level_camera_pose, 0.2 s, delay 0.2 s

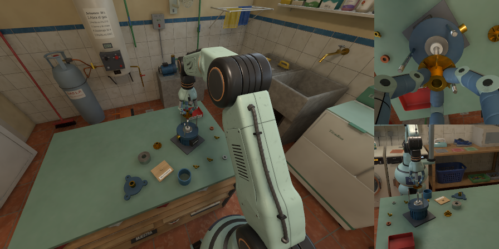R 2 490 590, 0 100 0, -93 0 36, 18, tips 0 -16 146, 15 9 146, -14 9 146. Base. Camera 1573, 0 71 70, 100 0 0
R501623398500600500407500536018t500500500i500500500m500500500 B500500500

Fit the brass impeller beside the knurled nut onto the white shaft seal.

R501633398500600500407500536003t500511495i489492494m512492494
